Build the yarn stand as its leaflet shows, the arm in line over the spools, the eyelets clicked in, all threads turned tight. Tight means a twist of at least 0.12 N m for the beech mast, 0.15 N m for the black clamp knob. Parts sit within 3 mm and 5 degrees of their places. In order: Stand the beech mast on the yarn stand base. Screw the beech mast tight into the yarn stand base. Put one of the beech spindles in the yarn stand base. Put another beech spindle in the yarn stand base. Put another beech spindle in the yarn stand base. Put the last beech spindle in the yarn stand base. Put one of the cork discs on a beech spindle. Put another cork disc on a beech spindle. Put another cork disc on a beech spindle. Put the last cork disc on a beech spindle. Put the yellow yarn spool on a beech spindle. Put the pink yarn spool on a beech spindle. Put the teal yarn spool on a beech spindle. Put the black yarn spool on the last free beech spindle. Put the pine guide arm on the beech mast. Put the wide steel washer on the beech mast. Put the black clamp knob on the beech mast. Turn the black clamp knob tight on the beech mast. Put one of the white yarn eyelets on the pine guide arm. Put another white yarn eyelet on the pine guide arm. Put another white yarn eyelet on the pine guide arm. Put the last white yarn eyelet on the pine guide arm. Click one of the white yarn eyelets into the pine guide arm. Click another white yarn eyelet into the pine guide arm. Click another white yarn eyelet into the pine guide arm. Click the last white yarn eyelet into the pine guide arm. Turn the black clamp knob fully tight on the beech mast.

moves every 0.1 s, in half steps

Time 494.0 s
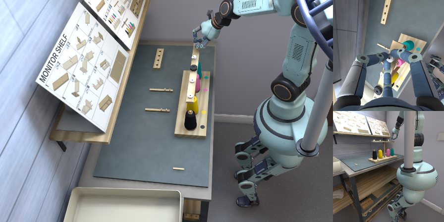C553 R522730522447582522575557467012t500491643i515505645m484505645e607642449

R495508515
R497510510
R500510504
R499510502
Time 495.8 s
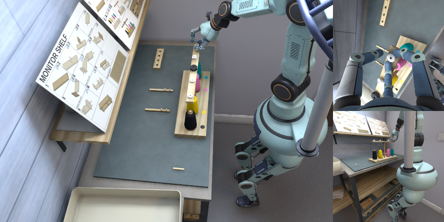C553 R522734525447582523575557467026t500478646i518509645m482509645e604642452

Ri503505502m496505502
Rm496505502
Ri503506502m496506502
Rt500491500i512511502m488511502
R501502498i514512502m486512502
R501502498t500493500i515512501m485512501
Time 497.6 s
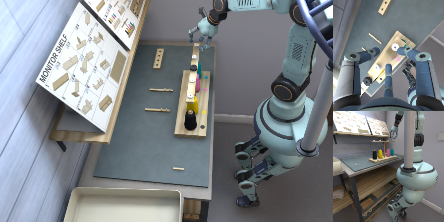C553 R523728519460590517591542496047t500469647i527516647m473516647e606642450

R493500483507470481500
R493500483505470480500
R493498483502470481500
R494498484502470481500
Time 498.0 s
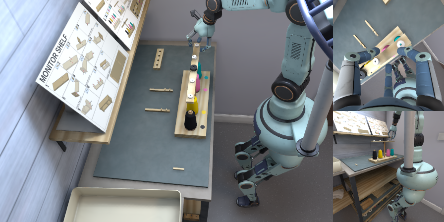C553 R522727515471595512594526522046t500469647i527516647m473516647e604642453

R494500484504470482500
R493500483502468483500
R493500483500468482500
R493500483500468482500
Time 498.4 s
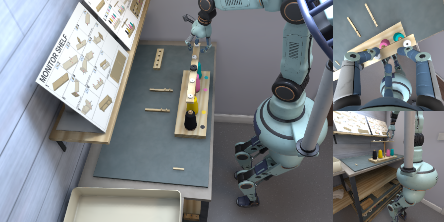C553 R521727511482598508588513545046t500469647i527516647m473516647e600642456

R493500483499470484500
R493500481498470486500
R493500481498468486500
R491500482496468485500
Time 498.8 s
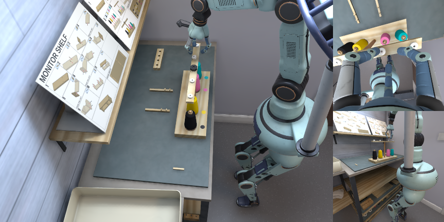C553 R520727507490599504578505562046t500469647i527516647m473516647e596643458

R492502480494468484500
R494504484495474487500
R494506488497482492500
R497504492497488496500
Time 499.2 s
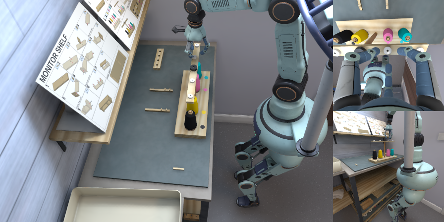C553 R518728503500600500564500577046t500469647i527516647m473516646e591644460

hold
hold
hold
R500512500
R501522498502500501500
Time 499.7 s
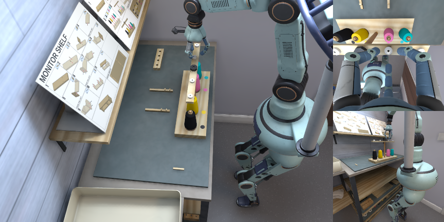C553 R518729503500600499563500578046t500469647i527516647m473516647e591645460

R501522498
R500516500
R500514500
R498512499
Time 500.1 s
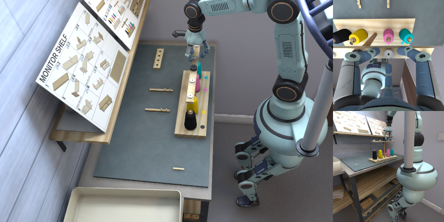C553 R518733503500600500563500578046t500469647i527516647m473516647e590645461

R498508499
hold
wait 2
Rt500512500i490494500m510494500
hold
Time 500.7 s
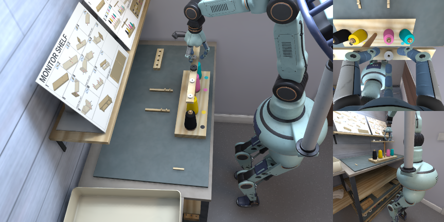C553 R518734503500600500563500578043t500471647i526515647m474515647e590645461

Rt500511500i489494500m510494500
Rt500503499i496498499m504497499
Rt500506498i493496497m507496497
Rt500502499i498499499m502499499
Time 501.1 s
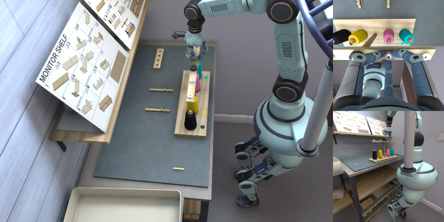C553 R518734503500600500563500578021t500482646i516509646m484509646e590645461

Rt500504499i495497498m505497498
Rt500503499i495497498m505497498
hold
Rt500503499
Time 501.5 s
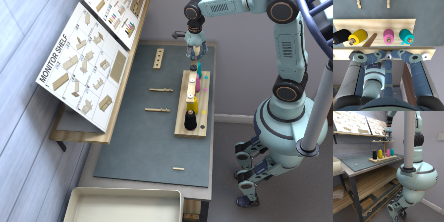C553 R518734503500600500563500578017t500484645i514508645m485508645e590645461

hold
hold
Rt500501499i498499499m502499499
R500498500t500499500i499500500m501500500
R500496500t500498500i502501500m498501500
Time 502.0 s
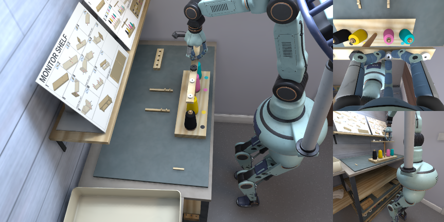C553 R518734503500600500563500578018t500484645i514508645m485509645e590645461

R500494500t500496500i504502500m496502500
R500486500t500496500
R500478500t500496500i503502500
R502476501t500497501i503502501m498501501
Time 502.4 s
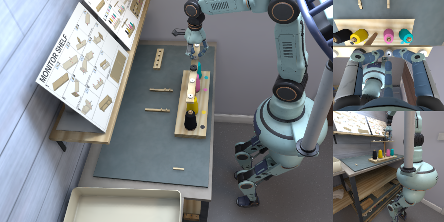C553 R518730503500600500563500578026t500479646i518510645m481511645e591645460

R502480501t500497501m498501501
R500488500
hold
Ri501501500m499501500
hold
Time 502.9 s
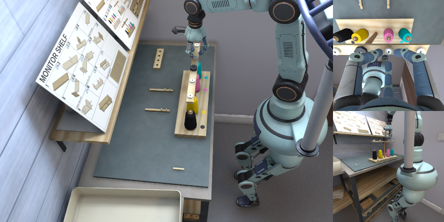C553 R518728503500600500563500578031t500476646i520511646m480512646e591644460

R501500503t500505500i496498500m504498500
R505500527500498500500i496498500m504498500
R508498553500496500500t500505500
R512498577500492500500t500505500i496498500m504498500
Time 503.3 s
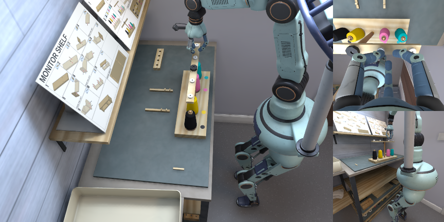C553 R520728511500600500561500580022t500482647i517510646m483510646e590645462

R515498589500488500500t500505500i496498500m504498500
R514498573500490500500t500505500m504498500
R510498549503494499500t500505500i496498500m504498500
R504498524t500505500i496498500m504498500
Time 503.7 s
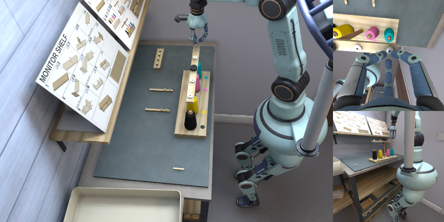C553 R522727525500600500556500583012t500488647i513508646m487508647e586647468

Rt500505500i496498500m504497500
R500500500500500500500t500505500i496497500m504497500
Rt500505500i496497500m504497500
Rt500505500i496497500m504498500
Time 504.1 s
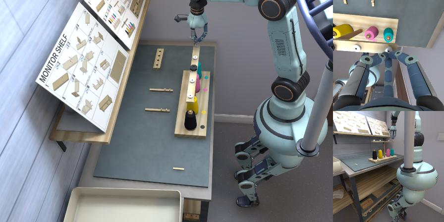C553 R522728525500600500555500583002t500493647i509505647m491505647e586647469

Rt500503500i496497500m505497500
R498502499t500502499i498499499m502499499
R498516499t500506498i494496497m506496497
R498528499t500506497
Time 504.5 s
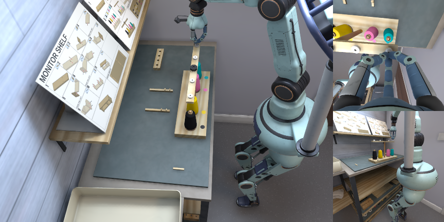C553 R522730525500600500556500583000t500494648i507505647m493505647e586647469

R501528498
R503524499
R502520501
R504524502t500515492i483489488m517489488
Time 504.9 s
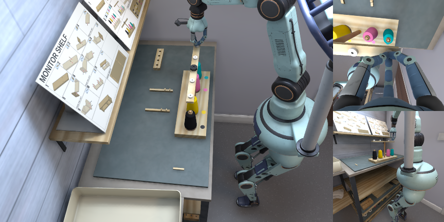C553 R522733525499600500556500583000t500494647i507504647m493505647e585647469

Rt500524484i471483476m528483476
R503522499t500529479i466480468m533480468
R500508500i468480469m532480469
R500492500t500527480m532480470
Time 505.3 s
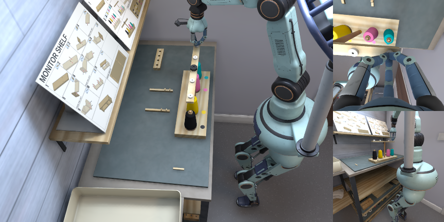C553 R522733525500600500556500583000t500496646i505504646m495505646e585648469

R499476502
R500464500
R501476498
R500492500
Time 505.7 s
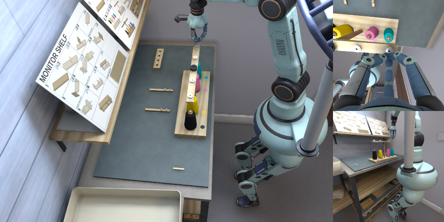C553 R522728525500600500556500583000t500496646i505504646m495504646e586647468

hold
hold
R498502477
R493504450t500522485i474484477m526484477
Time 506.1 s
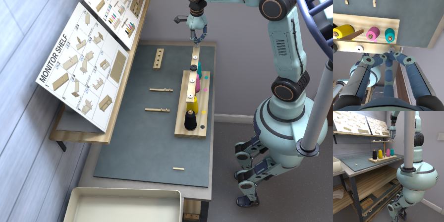C553 R521728521500600500556500583000t500496646i505504646m495504646e586647468

R488508428t500516490i481488485m519488485
R486510418t500509494i488493492m511493492
R486508427t500502498i497498498m503498498
R491506445t500502498i497499498m502499498
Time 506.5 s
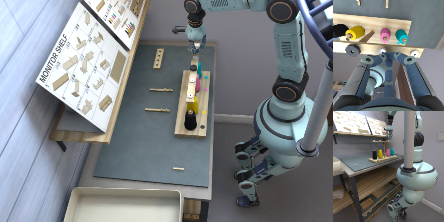C553 R519729507500600500555499583000t500495646i506505646m494505646e590645461

R494510471t500502498i497499498
R498516490
R501518498
R502518501
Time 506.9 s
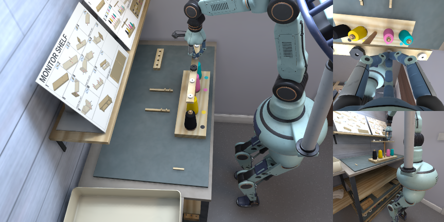C553 R518732503500600500556500583000t500494646i507505646m493505646e590645461

R502518501
R502522501t500513493i485491490m516491490
R501522503t500523486i474484479m527484479
R501520503t500527481i468481471m532481471
